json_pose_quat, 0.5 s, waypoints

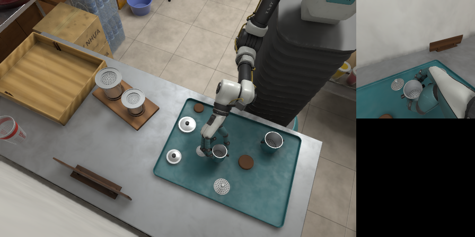R 571 -300 77, 52 44 -73, 64 -77 0, 48, tips 15 16 124, 23 79 125, 6 79 125, -10 41 59, -21 40 54. Base. Camera 902 -380 943, -44 -10 -89, -21 98 0
{"arm": {"position": [0.571, -0.300, 0.077], "rotation": [0.125, -0.874, -0.318, -0.345], "gripper": 0.048, "thumb": [0.015, 0.016, 0.124], "index": [0.023, 0.079, 0.125], "middle": [0.006, 0.079, 0.125], "ring": [-0.010, 0.041, 0.059], "little": [-0.021, 0.040, 0.054]}, "base": [0.000, 0.000, 0.000]}

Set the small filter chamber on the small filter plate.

{"arm": {"position": [0.522, -0.389, 0.135], "rotation": [0.063, -0.917, -0.154, -0.362], "gripper": 0.033, "thumb": [0.016, 0.030, 0.122], "index": [0.023, 0.071, 0.124], "middle": [0.006, 0.072, 0.124], "ring": [-0.010, 0.042, 0.056], "little": [-0.021, 0.041, 0.052]}}
